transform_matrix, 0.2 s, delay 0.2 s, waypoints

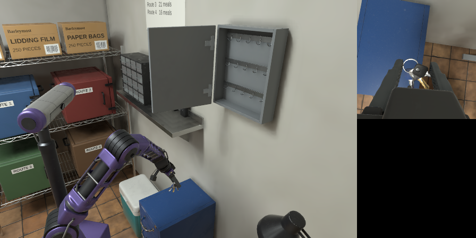R 315 500 867, 32 31 -90, 74 -67 3, 44. Camera 555 -507 1731, -20 88 -42, 98 21 -1
matrix: 0.587 0.744 0.319 0.315 0.677 -0.667 0.311 0.500 0.444 0.033 -0.895 0.867; gripper: 0.044

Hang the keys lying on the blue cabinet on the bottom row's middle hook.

matrix: 0.607 0.655 0.450 0.367 0.482 -0.754 0.447 0.485 0.632 -0.055 -0.773 0.956; gripper: 0.034
